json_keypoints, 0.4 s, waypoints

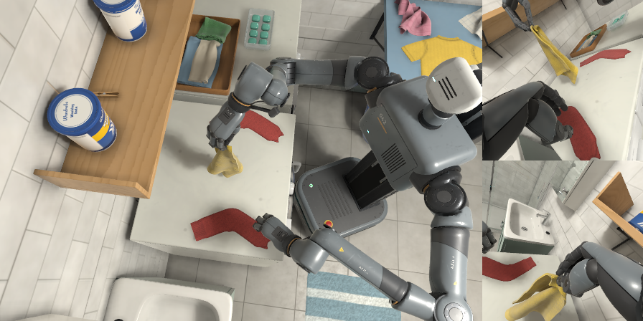R 609 -154 1196, 8 4 -100, 92 38 9, 0, tips 17 44 121, 24 58 124, 6 57 124, -13 52 121. L 551 100 995, 10 -16 -98, -45 87 -19, 29, tips 17 -24 124, 26 -70 124, 6 -70 124, -15 -70 121. Base. Camera 692 213 2095, -11 -31 -94, -94 34 0
{"right": {"points": [599.3, -159.5, 1315.8, 600.0, -158.2, 1195.4, 618.5, -150.7, 1197.2], "thumb": [17.3, 44.4, 121.1], "index": [24.5, 57.6, 124.3], "middle": [5.6, 56.9, 124.3], "ring": [-13.0, 51.9, 121.3]}, "left": {"points": [539.6, 119.3, 1112.5, 539.9, 121.3, 990.0, 562.2, 78.4, 999.2], "thumb": [16.6, -24.0, 123.5], "index": [25.6, -69.7, 124.4], "middle": [5.6, -69.9, 124.5], "ring": [-14.6, -69.9, 121.2]}, "base": [0.0, 0.0, 0.000]}

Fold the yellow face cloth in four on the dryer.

{"right": {"points": [599.3, -159.5, 1315.9, 600.0, -158.2, 1195.5, 618.4, -150.7, 1197.3], "thumb": [20.1, 66.4, 109.8], "index": [23.5, 40.9, 117.2], "middle": [5.6, 48.4, 120.8], "ring": [-13.1, 51.8, 121.3]}, "left": {"points": [539.2, 119.4, 1112.5, 539.7, 121.4, 990.0, 562.2, 78.3, 999.3], "thumb": [16.7, -23.7, 123.5], "index": [25.4, -69.4, 124.4], "middle": [5.6, -69.5, 124.4], "ring": [-14.4, -69.4, 121.2]}}
